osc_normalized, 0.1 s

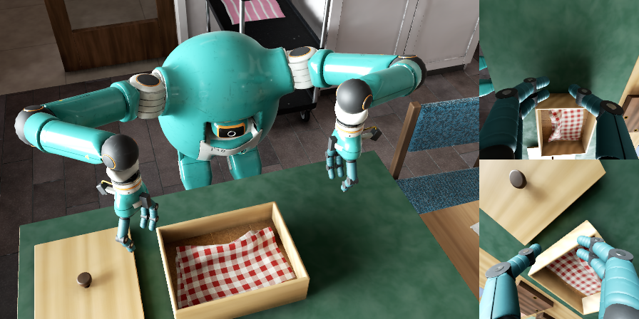R 513 -321 154, 12 0 -99, -78 62 -9, 55, tips 0 -37 146, 12 35 147, -12 36 147. L 522 163 201, 8 -1 -100, 100 -1 8, 30, tips 0 24 146, 12 -23 147, -12 -23 147. Base. Camera 1227 -292 1072, -68 20 -71, 28 96 0

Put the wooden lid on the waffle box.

[0.003, -0.066, 0.002, 0.010, 0.020, -0.106, 0.12, 0.000, 0.000, 0.000, 0.000, 0.000, 0.000, 0.000, 0.000, 0.000, 0.000, 0.000, 0.000, 0.000, 0.000, 0.000, 0.53, 0.000, 0.000, 0.000, 0.000, 0.000, 0.000, 0.000, 0.000, 0.000, 0.000, 0.000, 0.000]
